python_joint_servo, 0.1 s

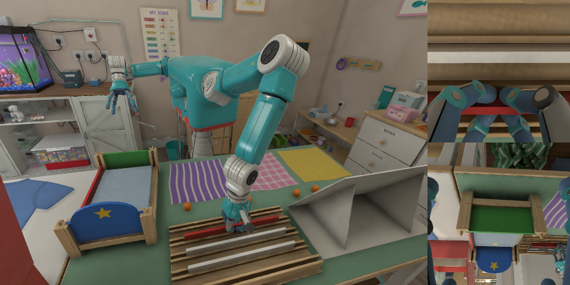R joints 75 39 -52 115 -95 74 141, 396 7 226, 7 55 -83, -62 67 40, 126, tips 0 -73 123, 72 0 123, 0 72 123, -72 0 123. L joints 33 123 -93 113 -66 29 16, 152 632 27, 1 0 -100, 83 56 1, 7, tips 0 10 122, 12 0 122, 0 -10 122, -10 0 122. Torso joints 390. Base. Camera 386 953 546, -38 -78 -50, -91 42 3
right.servo_j([1.314, 0.674, -0.906, 2.002, -1.662, 1.293, 2.453])
right.gripper.move(0.126)
right.move_thumb(0.000, -0.073, 0.123)
right.move_index(0.072, 0.000, 0.123)
right.move_middle(0.000, 0.072, 0.123)
right.move_ring(-0.072, 0.000, 0.123)
left.servo_j([0.579, 2.153, -1.618, 1.965, -1.160, 0.505, 0.285])
left.gripper.move(0.007)
left.move_thumb(0.000, 0.010, 0.122)
left.move_index(0.012, 0.000, 0.122)
left.move_middle(0.000, -0.010, 0.122)
left.move_ring(-0.010, 0.000, 0.122)
torso.move(0.390)
base.move(0.000, 0.000, 0.000)

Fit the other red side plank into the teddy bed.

left.servo_j([0.582, 2.167, -1.611, 1.972, -1.154, 0.515, 0.281])
left.gripper.move(0.000)
left.move_thumb(0.000, -0.023, 0.092)
left.move_index(-0.031, 0.000, 0.072)
left.move_middle(0.000, 0.030, 0.074)
left.move_ring(0.033, 0.000, 0.072)
